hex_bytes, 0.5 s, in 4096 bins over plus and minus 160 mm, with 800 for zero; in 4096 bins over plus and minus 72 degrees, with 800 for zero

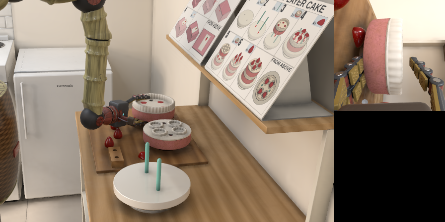R -62 651 1586, 61 17 77, 10 -99 13, 80. Base. Camera 1611, 2 38 92, 100 -4 0

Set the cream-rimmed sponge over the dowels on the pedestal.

7FC7F77FD8017FD7F4A07800800800
